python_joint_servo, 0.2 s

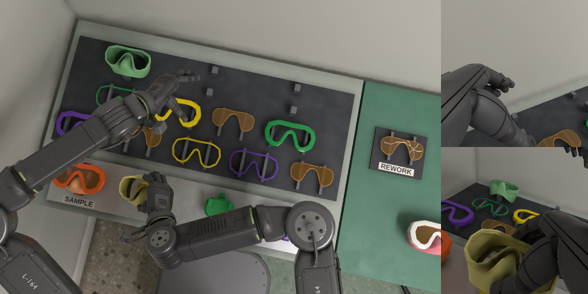R joints 93 -10 -99 108 -139 80 -44, 363 238 136, 2 49 -87, 100 0 3, 60, tips 13 3 105, 17 75 106, 3 75 105, -10 76 102, -23 77 91. L joints 118 56 -120 102 -83 27 -126, 594 169 237, 7 -58 -81, -99 4 -11, 81, tips 13 11 103, 17 -88 105, 4 -90 105, -10 -90 102, -23 -88 86. Torso joints 650. Base. Camera 367 61 1146, 14 2 -99, 21 -98 1
right.servo_j([1.615, -0.174, -1.732, 1.883, -2.422, 1.393, -0.761])
right.gripper.move(0.060)
right.move_thumb(0.013, 0.003, 0.105)
right.move_index(0.017, 0.075, 0.106)
right.move_middle(0.003, 0.075, 0.105)
right.move_ring(-0.010, 0.076, 0.102)
right.move_little(-0.023, 0.077, 0.091)
left.servo_j([2.065, 0.976, -2.097, 1.779, -1.453, 0.468, -2.200])
left.gripper.move(0.081)
left.move_thumb(0.013, 0.011, 0.103)
left.move_index(0.017, -0.088, 0.105)
left.move_middle(0.004, -0.090, 0.105)
left.move_ring(-0.010, -0.090, 0.102)
left.move_little(-0.023, -0.088, 0.086)
torso.move(0.650)
base.move(0.000, 0.000, 0.000)

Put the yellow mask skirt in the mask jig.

right.servo_j([1.602, -0.181, -1.750, 1.847, -2.389, 1.358, -0.813])
right.gripper.move(0.045)
right.move_thumb(0.010, 0.022, 0.104)
right.move_index(0.018, 0.066, 0.106)
right.move_middle(0.003, 0.072, 0.105)
right.move_ring(-0.010, 0.074, 0.102)
right.move_little(-0.022, 0.076, 0.091)
left.move_thumb(0.013, 0.011, 0.104)
left.move_index(0.017, -0.089, 0.105)
left.move_little(-0.023, -0.087, 0.087)
